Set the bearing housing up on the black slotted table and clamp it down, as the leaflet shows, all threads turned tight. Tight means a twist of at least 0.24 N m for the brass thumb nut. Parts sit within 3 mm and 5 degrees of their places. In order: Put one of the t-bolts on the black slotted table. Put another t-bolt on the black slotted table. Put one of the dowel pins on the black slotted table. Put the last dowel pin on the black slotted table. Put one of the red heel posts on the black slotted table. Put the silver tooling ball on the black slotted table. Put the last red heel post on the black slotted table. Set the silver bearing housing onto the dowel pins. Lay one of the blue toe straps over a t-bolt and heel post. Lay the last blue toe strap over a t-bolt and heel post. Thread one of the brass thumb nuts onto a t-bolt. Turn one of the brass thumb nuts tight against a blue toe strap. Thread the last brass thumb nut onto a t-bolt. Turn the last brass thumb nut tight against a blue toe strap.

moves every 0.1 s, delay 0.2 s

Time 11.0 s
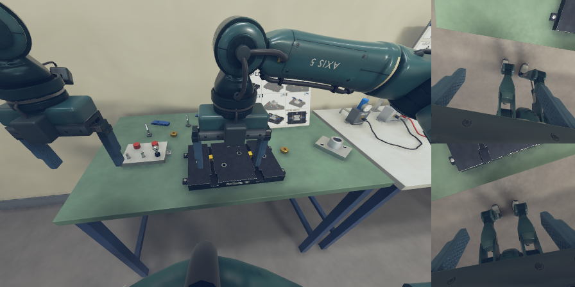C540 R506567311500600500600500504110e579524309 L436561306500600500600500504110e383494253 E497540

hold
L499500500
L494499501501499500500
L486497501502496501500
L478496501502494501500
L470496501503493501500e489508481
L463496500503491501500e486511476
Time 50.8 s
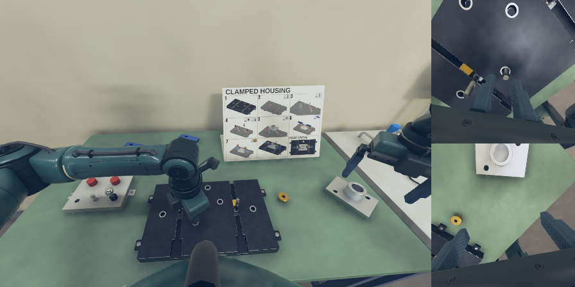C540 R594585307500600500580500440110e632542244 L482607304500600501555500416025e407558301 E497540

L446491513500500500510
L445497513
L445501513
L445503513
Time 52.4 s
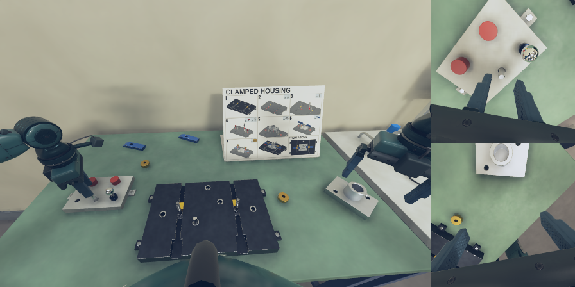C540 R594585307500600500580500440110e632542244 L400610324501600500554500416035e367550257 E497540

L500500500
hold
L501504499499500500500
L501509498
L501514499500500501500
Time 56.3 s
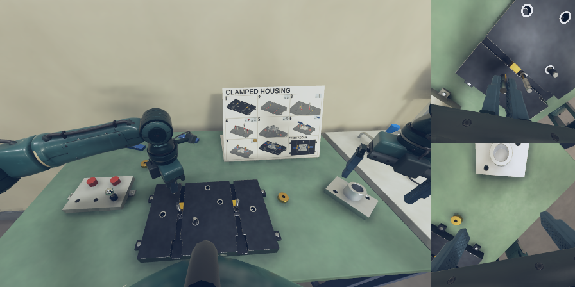C540 R594585307500600500580500440110e632542244 L470604321499600499555500416010e399555297 E497540

L549510499
L544510498
L533510498
L520509499
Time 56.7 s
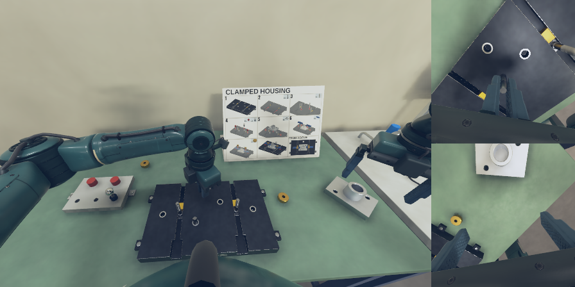C540 R594585307500600500580500440110e632542244 L491609320499600499555500416010e419559305 E497540

L509505500e508499502
hold
hold
hold
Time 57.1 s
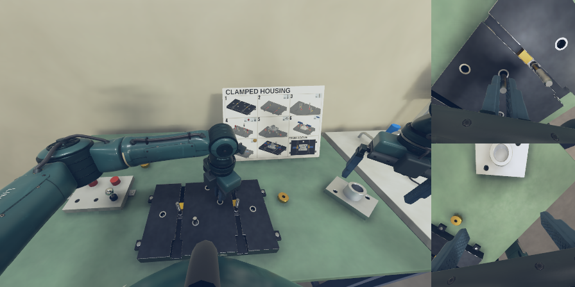C540 R594585307500600500580500440110e632542244 L501612320499600499555500416010e428560307 E497540

hold
L500500500
L500502500
L500504500
L500505500
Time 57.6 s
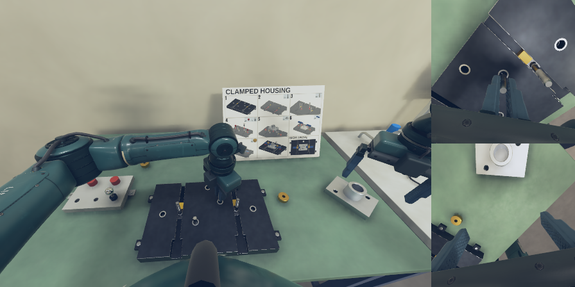C540 R594585307500600500580500440110e632542244 L501612320500600499555500416010e428560307 E497540

L500505500
L500505500
L500505500
L500505500
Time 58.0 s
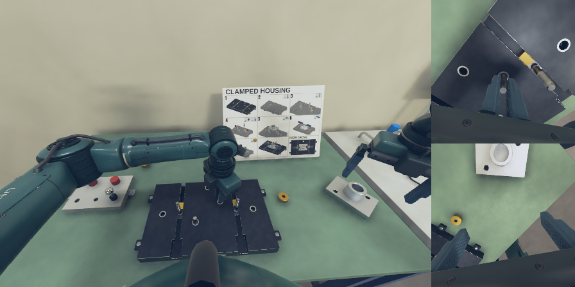C540 R594585307500600500580500440110e632542244 L501614320500600499555500416010e428561307 E497540

L500505500
L500505500
L500505500
L500505500
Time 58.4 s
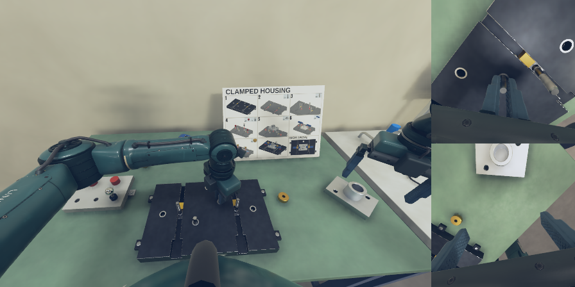C540 R594585307500600500580500440110e632542244 L501616320500600499555500416010e428562306 E497540

L500505500
L500505500
L500506500
hold
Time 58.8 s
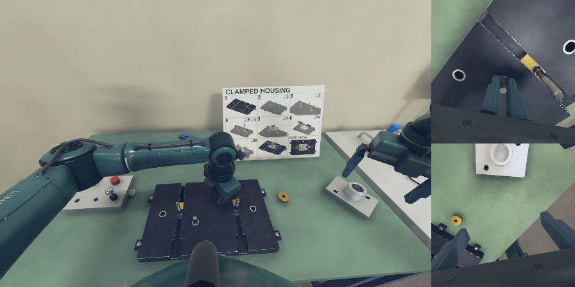C540 R594585307500600500580500440110e632542244 L501618320500600499555500416010e428563306 E497540

L500500501
L500500500
hold
hold
hold
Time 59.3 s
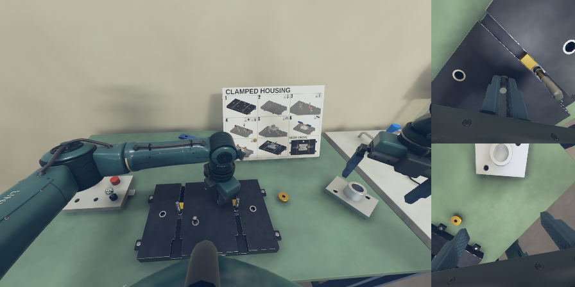C540 R594585307500600500580500440110e632542244 L501618320500600499555499416010e428563306 E497540

hold
L500500500500500500515
hold
hold
hold
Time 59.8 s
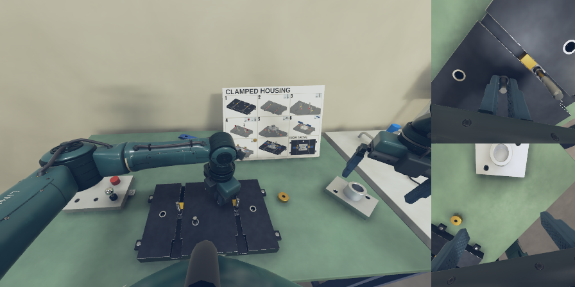C540 R594585307500600500580500440110e632542244 L501618320500600499555500416018e428563306 E497540

hold
L500492500
L499483500
L488477502
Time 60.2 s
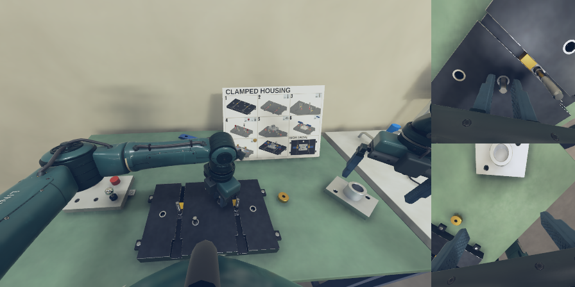C540 R594585307500600500580500440110e632542244 L501618320500600499555500416025e428563306 E497540

L474476505
L459482507
L450489509
L446495509500499500500
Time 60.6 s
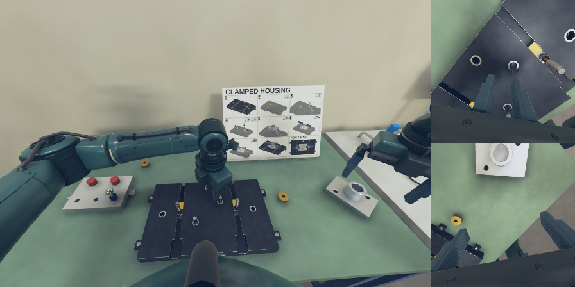C540 R594585307500600500580500440110e632542244 L494608321500600500555500416025e423559306 E497540

L446496509
L445497509e457493477
L445498509500500500524e460492475
L445499509e464493474
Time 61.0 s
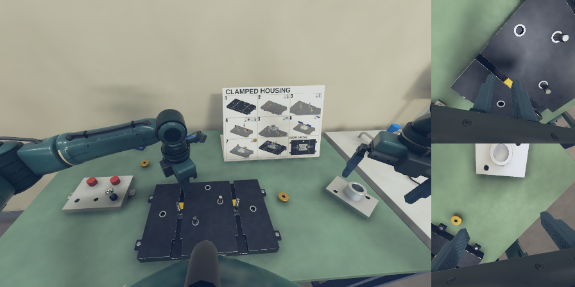C540 R594585307500600500580500440110e632542244 L471606325500600500555500417025e403557299 E497540

L446499510
L446499510
L445499509
L445500509
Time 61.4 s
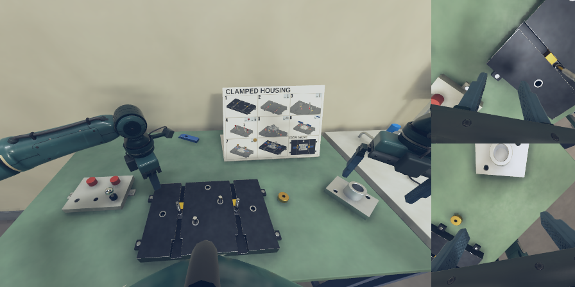C540 R594585307500600500580500440110e632542244 L444605330501600500555500417049e384553285 E497540

L445500509
L445501509
L445502509e486494479
L445504509e489495482
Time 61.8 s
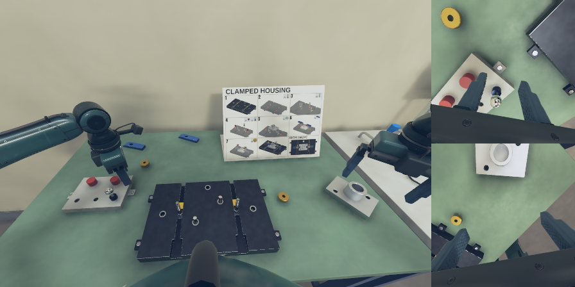C540 R594585307500600500580500440110e632542244 L424605333501600500555500417049e377552277 E497540

L446505509e492498486
L449509509e494499489
L454512508500499501500
L467515506
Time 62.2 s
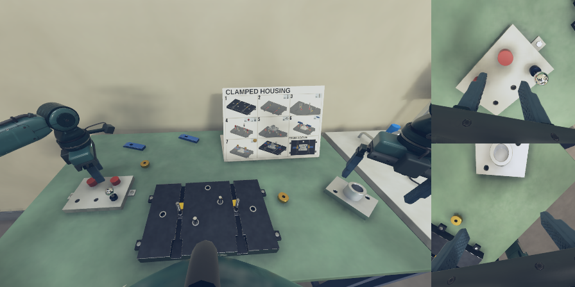C540 R594585307500600500580500440110e632542244 L398608338501600500555499417049e371551268 E497540

L482517503
L494511501
L499504500
hold
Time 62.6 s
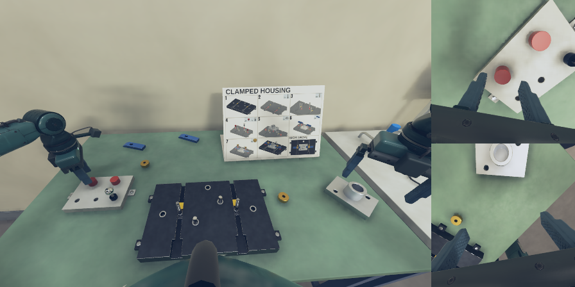C540 R594585307500600500580500440110e632542244 L388613340500600500556499417049e371552267 E497540

L500500500
L500501500
L501508500
L501515501
L501517501501500500500
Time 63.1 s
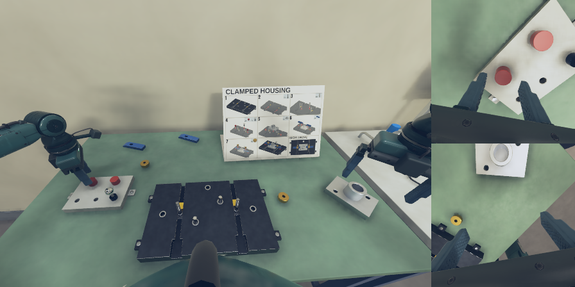C540 R594585307500600500580500440110e632542244 L388614340500600500556500417049e371553267 E497540

L500515500
L500509499
hold
hold
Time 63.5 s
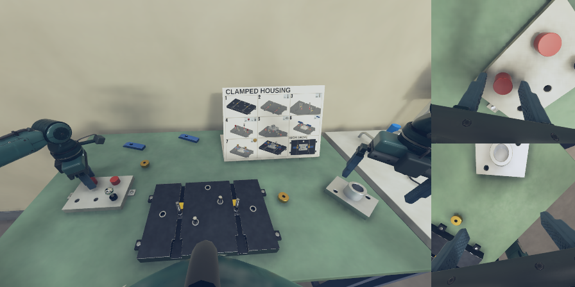C540 R594585307500600500580500440110e632542244 L389620340500600501556501417049e372554267 E497540

L500500501500500500460
L500500501500500500460
L500500500500500500460
L500499500500500500463
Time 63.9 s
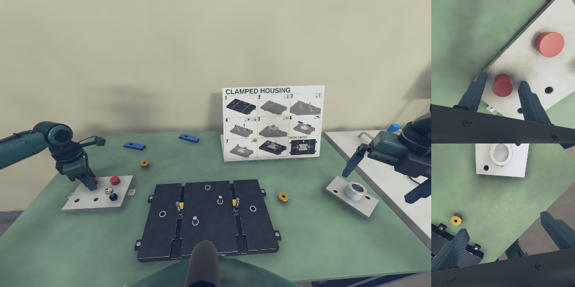C540 R594585307500600500580500440110e632542244 L389621340500600501556501417046e372555267 E497540

hold
hold
L500500500
hold
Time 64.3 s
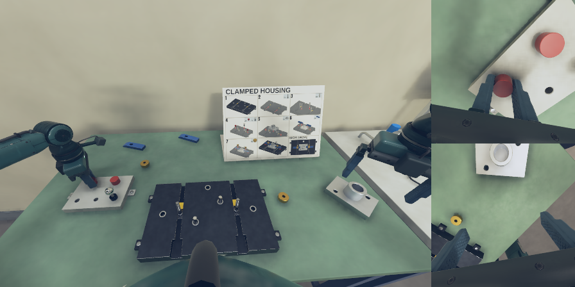C540 R594585307500600500580500440110e632542244 L389621340500600501556500417027e372555267 E497540

hold
L500491500
L500482500
L502470499
L506462498
L516459494
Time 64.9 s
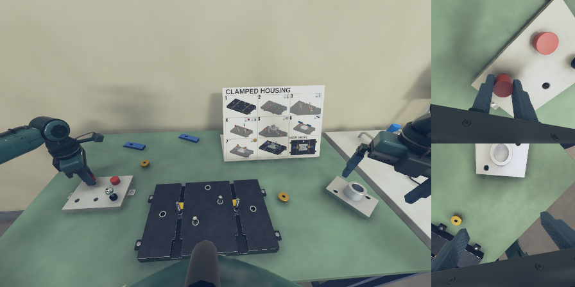C540 R594585307500600500580500440110e632542244 L389616340500600501556501417027e371554267 E497540

L527463489
L538475484500501500500e499490500
L545488481
L548499480
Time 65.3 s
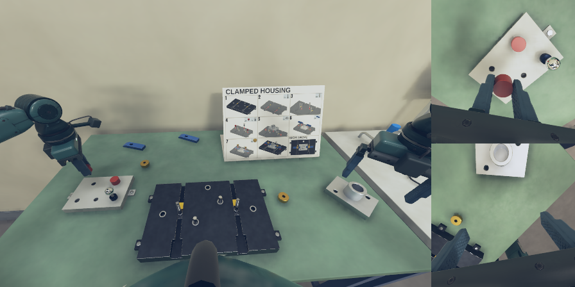C540 R594585307500600500580500440110e632542244 L397600336500600501556501417027e370549266 E497540

L548505480499500499500
L548508480
L547509480
L547511479
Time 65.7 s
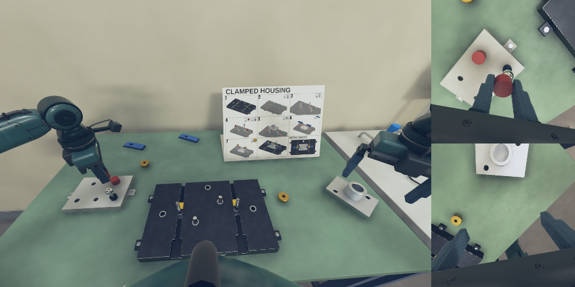C540 R594585307500600500580500440110e632542244 L417600328500600501555501417027e371549267 E497540

L547512480
L547513480500501500500e516508522
L546513481e517507523
L544512482
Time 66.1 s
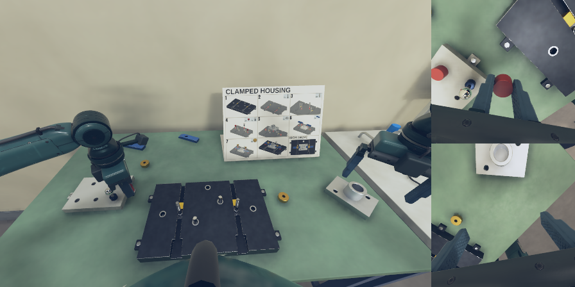C540 R594585307500600500580500440110e632542244 L437605319500600501555501417027e375552274 E497540

L539512483
L529512487
L518510492
L508505497
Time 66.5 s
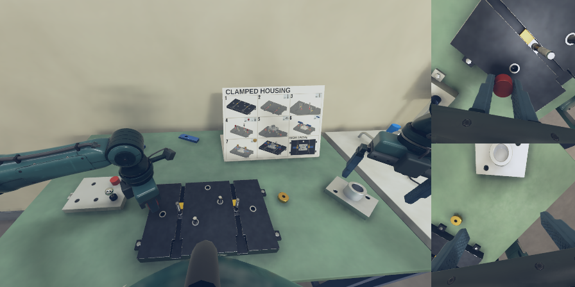C540 R594585307500600500580500440110e632542244 L456611310499600501555501416027e385558285 E497540

hold
L500500500
hold
L500500500
L500501500
L500503500
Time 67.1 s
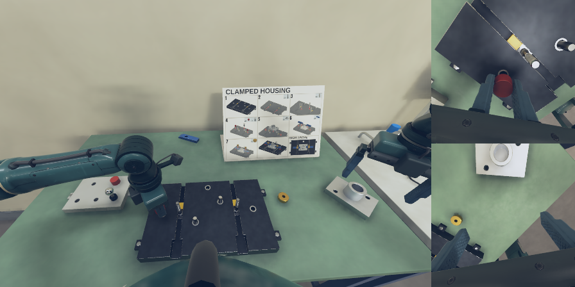C540 R594585307500600500580500440110e632542244 L458612310500600501555501416027e387559287 E497540

L501503500499500500500
L501503501
L500503501
L500504500
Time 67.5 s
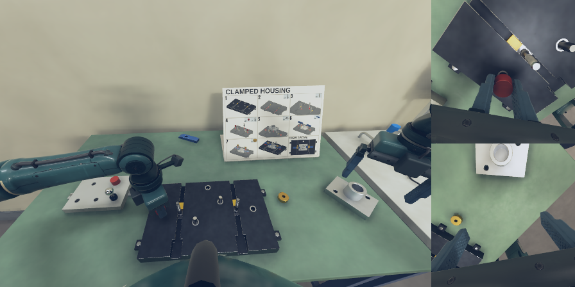C540 R594585307500600500580500440110e632542244 L458614310500600500555500416027e387559287 E497540

L500505500
L500505500
L500505500
L500504500
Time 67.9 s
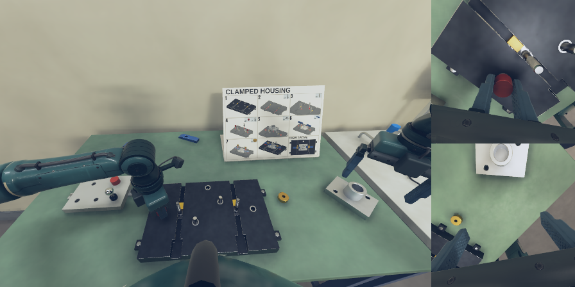C540 R594585307500600500580500440110e632542244 L458616310500600500555500416027e387560287 E497540

L500504500
L500505500
L500505500
L500505500
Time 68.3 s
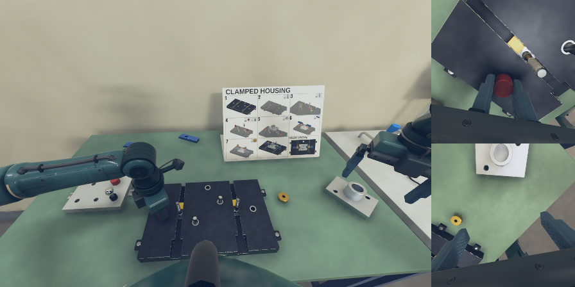C540 R594585307500600500580500440110e632542244 L458618310500600500555500416027e387561286 E497540

L500505500
L500506500
L500500501500500500500
L500500500
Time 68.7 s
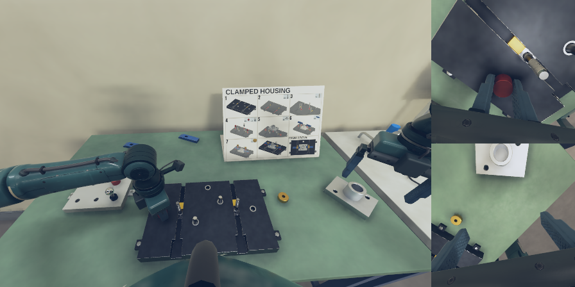C540 R594585307500600500580500440110e632542244 L458619310500600500555500416027e387562286 E497540

hold
hold
hold
hold
L500500500500500500515
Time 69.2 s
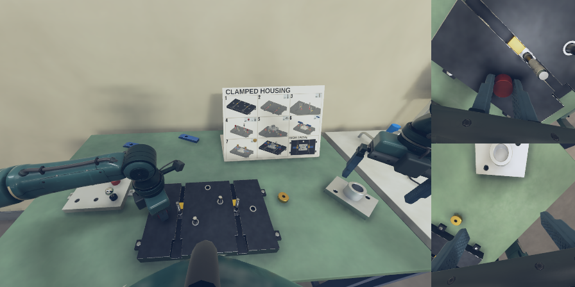C540 R594585307500600500580500440110e632542244 L458619310500600500555500416027e387562286 E497540

hold
hold
hold
hold
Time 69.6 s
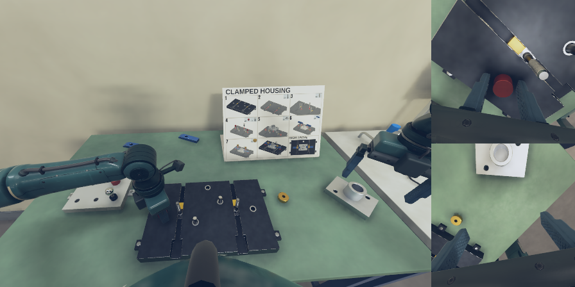C540 R594585307500600500580500440110e632542244 L458619310500600500555500416042e387562286 E497540

L500493500
L499483500
L489475504
L475473509499500500500
L461478513
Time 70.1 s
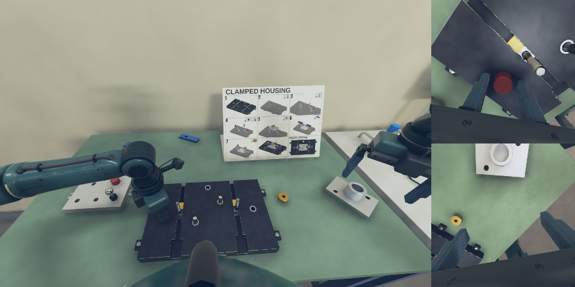C540 R594585307500600500580500440110e632542244 L458615310500600500555500416042e387560286 E497540

L452485516500500500506
L447491518500499500500
L446494518
L448496517
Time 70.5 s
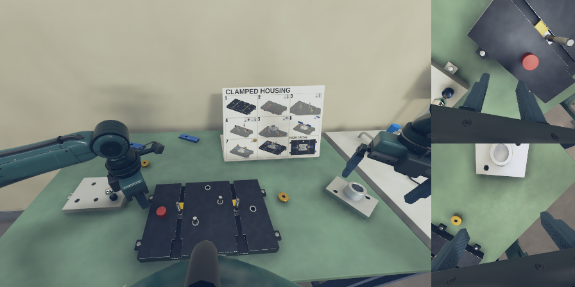C540 R594585307500600500580500440110e632542244 L443606315500600500555500416044e378554278 E497540

L451498517
L462502513500499500500
L475506508
L487506504
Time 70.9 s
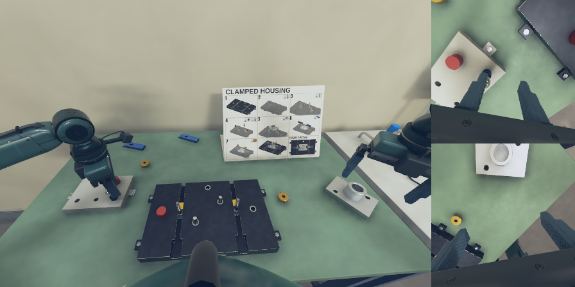C540 R594585307500600500580500440110e632542244 L421604323500600499555499417048e371551267 E497540

hold
hold
hold
L501510500e501499502
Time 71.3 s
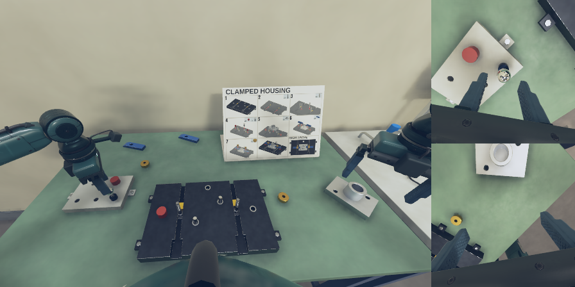C540 R594585307500600500580500440110e632542244 L414606325501600499556499417048e370552265 E497540

L501520499501500501500
L500527500
L500530499
L500526500
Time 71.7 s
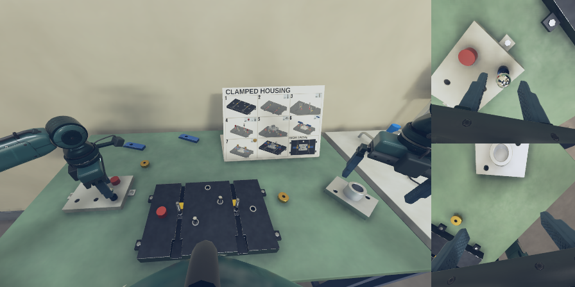C540 R594585307500600500580500440110e632542244 L414611325500600500556500417048e370552265 E497540

L500518500
L500509500
hold
hold
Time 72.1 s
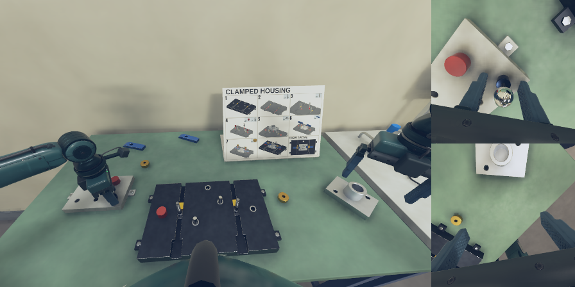C540 R594585307500600500580500440110e632542244 L414621325500600500556500417048e371555265 E497540

L500499500500500500460
L500500500500500500460
L500500500500500500460
L500500500500500500464
hold
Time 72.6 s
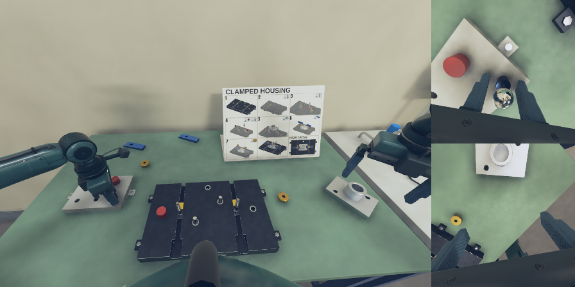C540 R594585307500600500580500440110e632542244 L414621325500600500556500417036e371555265 E497540

hold
hold
hold
L500491500
L502483500
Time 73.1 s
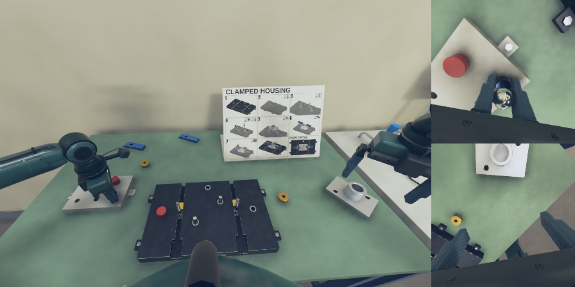C540 R594585307500600500580500440110e632542244 L414621325500600500556500417023e371555265 E497540

L514478502
L529479503
L542484505
L549491506e520501533
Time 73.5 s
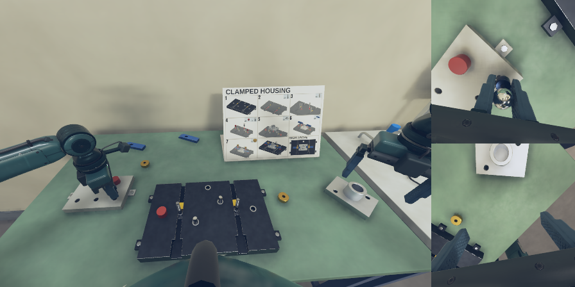C540 R594585307500600500580500440110e632542244 L420613326500600500556500417023e372554268 E497540

L552495506
L553496505
L553497506500501500500
L552498506
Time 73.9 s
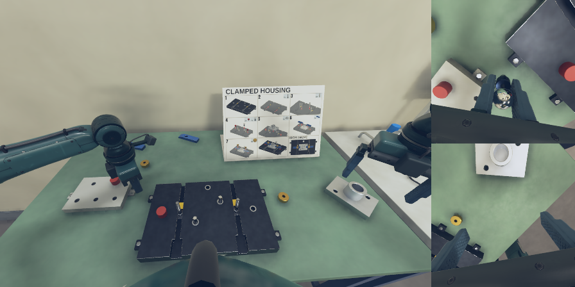C540 R594585307500600500580500440110e632542244 L439610327499600500556500417023e379555279 E497540

L553499506
L553499506
L552500505e539501525
L551501505
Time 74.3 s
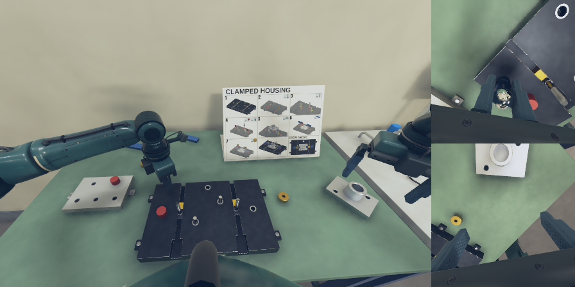C540 R594585307500600500580500440110e632542244 L462609330499600500555500417023e394557293 E497540

L549502505
L545503505
L534505504500501499500
L521506502
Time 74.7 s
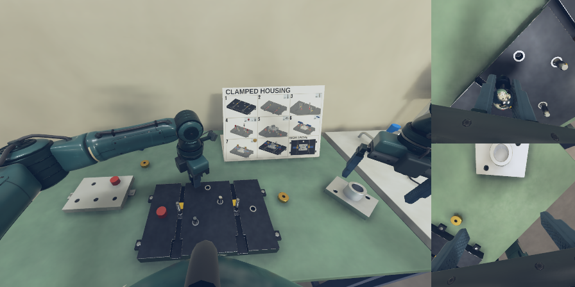C540 R594585307500600500580500440110e632542244 L484610332499600500555500417023e412559303 E497540

L509504501
hold
L500500500
hold
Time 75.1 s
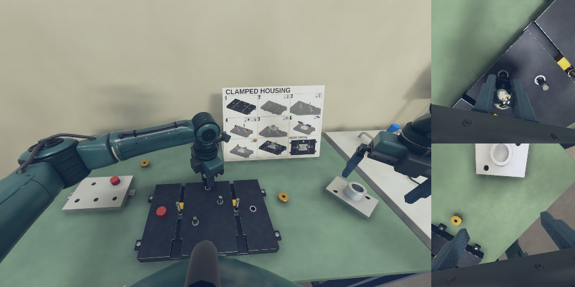C540 R594585307500600500580500440110e632542244 L491612333500600500555500416023e422560306 E497540

hold
L500501499501500501500
L500503499
L500504500
L500505500
L500505500
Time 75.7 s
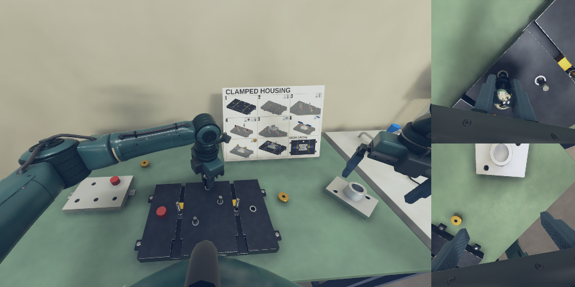C540 R594585307500600500580500440110e632542244 L491613333499600501555501416023e422561306 E497540

L500505500
L500505500
L500506499
L500505500
